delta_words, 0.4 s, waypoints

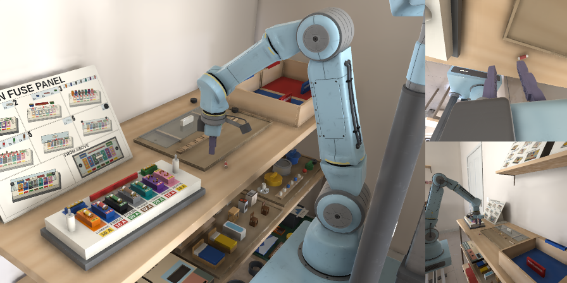R 29 586 1063, 0 100 0, 11 0 99, 33. Base. Camera 677, 2 47 88, 100 -5 0

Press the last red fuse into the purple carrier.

R right 47 down 38 away 44 ccw 9 B500500500
